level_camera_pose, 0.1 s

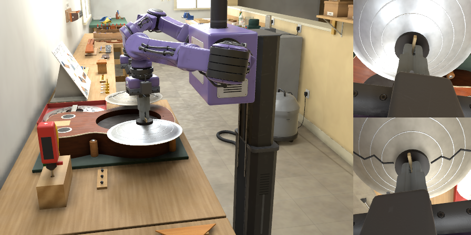R -186 383 1544, 0 100 -1, -99 0 -16, 3. L -109 382 1142, 0 100 -1, -94 0 -35, 3. Base. Camera 552, -1 32 95, 100 2 0
R453596636500600499401500484003 L473595535500600499406500465003 B500500500

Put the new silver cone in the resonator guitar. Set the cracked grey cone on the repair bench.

R454596654500600500401500484000 L466596553500600500404500471000
